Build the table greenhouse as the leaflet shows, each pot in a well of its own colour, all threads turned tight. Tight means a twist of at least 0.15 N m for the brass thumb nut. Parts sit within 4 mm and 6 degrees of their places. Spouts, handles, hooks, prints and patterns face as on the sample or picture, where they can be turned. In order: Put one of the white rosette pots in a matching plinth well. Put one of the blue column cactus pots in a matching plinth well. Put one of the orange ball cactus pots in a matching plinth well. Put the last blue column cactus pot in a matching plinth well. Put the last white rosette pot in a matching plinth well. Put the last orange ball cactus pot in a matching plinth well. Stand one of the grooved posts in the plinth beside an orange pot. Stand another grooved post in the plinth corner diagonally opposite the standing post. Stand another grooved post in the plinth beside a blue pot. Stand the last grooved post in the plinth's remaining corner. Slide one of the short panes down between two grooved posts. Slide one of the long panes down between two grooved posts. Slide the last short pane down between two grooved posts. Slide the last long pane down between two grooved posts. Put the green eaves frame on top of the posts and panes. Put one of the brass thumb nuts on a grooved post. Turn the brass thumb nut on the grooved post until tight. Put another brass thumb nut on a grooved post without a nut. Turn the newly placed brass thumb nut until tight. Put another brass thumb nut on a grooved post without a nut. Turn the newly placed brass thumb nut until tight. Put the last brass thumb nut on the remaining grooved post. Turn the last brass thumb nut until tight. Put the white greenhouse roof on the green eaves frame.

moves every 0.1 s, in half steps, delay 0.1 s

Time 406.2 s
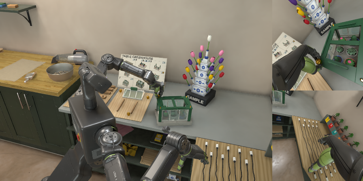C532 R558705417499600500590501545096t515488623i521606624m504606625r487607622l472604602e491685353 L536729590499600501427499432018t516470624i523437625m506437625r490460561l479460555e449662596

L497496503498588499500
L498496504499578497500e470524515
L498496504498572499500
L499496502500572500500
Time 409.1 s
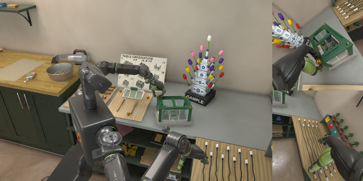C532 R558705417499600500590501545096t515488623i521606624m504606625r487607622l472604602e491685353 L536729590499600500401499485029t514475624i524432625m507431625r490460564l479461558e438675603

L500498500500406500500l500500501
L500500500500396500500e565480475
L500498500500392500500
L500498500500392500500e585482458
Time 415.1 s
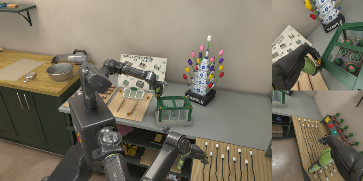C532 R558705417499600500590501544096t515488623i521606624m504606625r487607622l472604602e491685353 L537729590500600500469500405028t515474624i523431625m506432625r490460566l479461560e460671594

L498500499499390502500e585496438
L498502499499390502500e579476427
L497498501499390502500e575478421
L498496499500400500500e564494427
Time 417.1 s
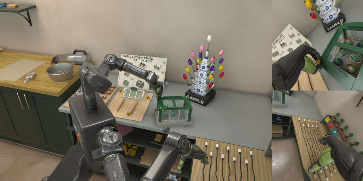C532 R558705417499600500590501545096t515488623i521606624m504606625r487607622l472604602e491685353 L537729590499600500437499422018t516470624i524437625m506436625r490459561l478460555e448662597

L497496503501558498500e460510518
L497498503
hold
hold
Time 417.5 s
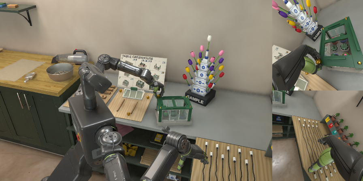C532 R558705417499600500590501544096t515488623i521606624m504606625r487607622l472604602e491685353 L536729590500600501414500449018t517469624i524437625m506437625r490459561l478460555e443664599

L497498501500494500500t499498500i500501500m500501500
L497498501500484500500t501500500i500499500m500499500
L497498501497452501500t500502500i500498500m500498500
L497500501497422501500t500504500i500496500m500496500
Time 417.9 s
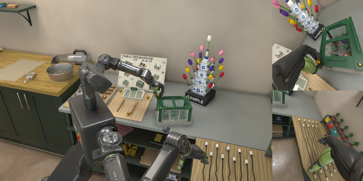C532 R558705417499600500590501545096t515488623i521606624m504606625r487607622l472604602e491685353 L536729590499600501420500441019t517470624i524436625m506436626r490459561l478460555e446663598

L500500500500408500500e573482461
L500498500500404500500
L500498500500404500500t499501500i500499500m500499500r500500502l500500501
L498500499500410500500r500501503l500501502e572504453
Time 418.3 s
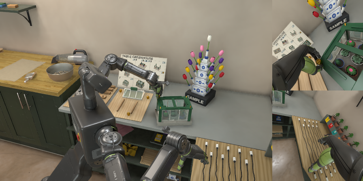C532 R558705417499600500590501545096t515488623i521606624m504606625r487607622l472604602e491685353 L537729590500600500475500403026t517473624i524433625m506432626r490459561l478460555e462661589

L497498501500444500500t498501500i500499500l501501503
L497498501r500500502
L495498502500498500500r500500502l500500502
L496498500
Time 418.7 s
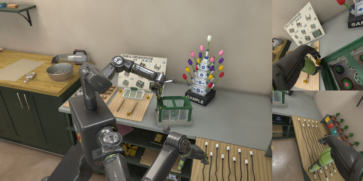C532 R558705417499600500590501545096t515488623i521606624m504606625r487607622l472604602e491685353 L537729590500600500509500400028t515474624i524432625m506432626r491459564l479461558e467661586

Lt500495500i500505500m500506499l500500501
L498498499500506500500
L497498501500516500500t500495500i500505500m500505500
L497498501500540500500i499501500m500501500
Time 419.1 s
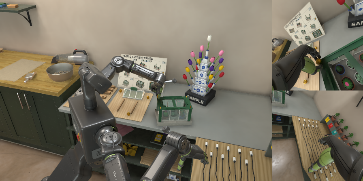C532 R558705417499600500590501545096t515488623i521606624m504606625r487607622l472604602e491685353 L537729590499600500506500400020t515470624i524436625m506436625r491460565l479461560e466661586

L496498500500558500500t500497499m500501499r499500498l500500498
L496498500500540500500t500495499i499502500m500503499r500500497
L497498501500514500500t499495499i500503499r500500497l501500497
Lr500499497
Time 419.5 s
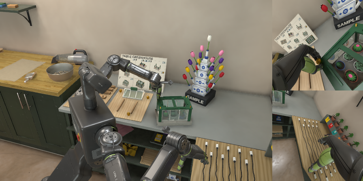C532 R558705417499600500590501545096t515488623i521606624m504606625r487607622l472604602e491685353 L536729590499600500476500403019t516470625i523436626m506437625r490460563l478461558e460661590

Ll500499498
hold
L498498499501502498500
hold
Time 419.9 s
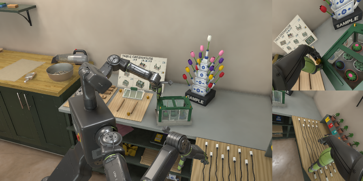C532 R558705417499600500590501545096t515488623i521606624m504606625r487607622l472604602e491685353 L537729590499600500476500403018t516470625i524436625m506437625r490459561l478460555e460661590

L500498500498502499500
hold
hold
L498498499500502500500t499493498i500504500m500504499
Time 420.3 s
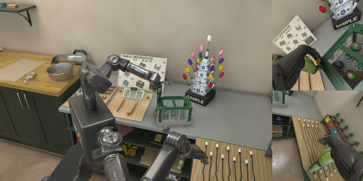C532 R558705417499600500590501545096t515488623i521606624m504606625r487607622l472604602e491685353 L537729590499600500475500403018t516470625i524436625m506437625r490459561l478460555e460661591

Lt500482494i499509498m500508497
L498498499500502500500t502470487i498515494m500515493r500500499l500500499
L497498501500506500500t503466484i497517493m499517491r500499497l500499498e496494500
L497498501500524500500t503468486i497516494m499516492e481494509
L498498499501538498500r500499497l501499498
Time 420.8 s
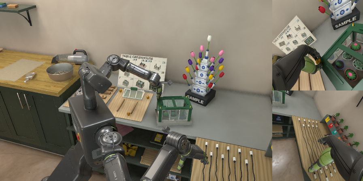C532 R558705417499600500590501545096t515488623i521606624m504606625r487607622l472604602e491685353 L537729590499600500473500404015t515468624i524438625m506438625r490459560l478460554e460661591

L497498501501528498500i497517494l500499498
L497498501500512500500t502471487i497516494m500514494r500499498
Lt501473488i498515494m500512494l500500499
Lt500474489i498515495m500511495
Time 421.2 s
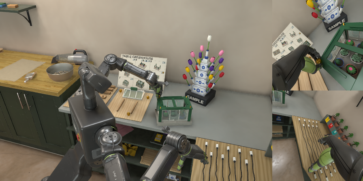C532 R558705417499600500590501545096t515488623i521606624m504606625r487607622l472604602e491685353 L536729590499600500455500411015t516467624i523437625m506439625r490457556l478458552e455661593

L498498499500504500500t500475490i498514495
L500498500500524500500l500500499
L500498500500540500500
L498498499499530497500
